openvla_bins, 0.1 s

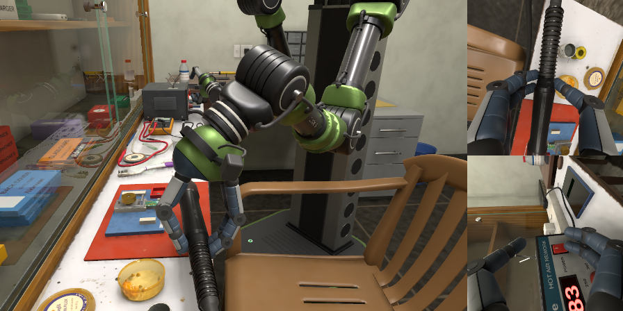R -167 -283 1323, -57 -15 81, 16 95 28, 55, tips 0 -36 134, 12 36 136, -12 36 136. L -47 114 424, -14 99 9, -94 -10 -33, 20, tips 0 19 145, 12 -17 145, -12 -19 145. Base. Camera 348, 2 -93 -38

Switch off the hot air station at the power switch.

127 128 128 128 128 128 111 128 128 128 128 128 128 128 128 128 128 128 128 128 128 128 11 128 128 128 128 128 128 128 128 128 128 128 128
